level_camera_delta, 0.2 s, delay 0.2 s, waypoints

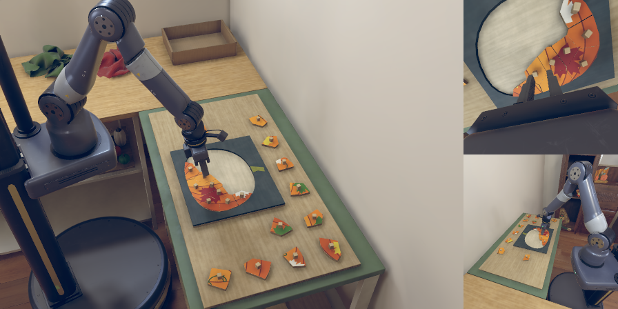R -92 1029 1062, 15 99 3, 22 0 -98, 27. Base. Camera 1915, 0 67 74, 100 0 0

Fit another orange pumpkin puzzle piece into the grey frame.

R501500499500500500500 B479413499
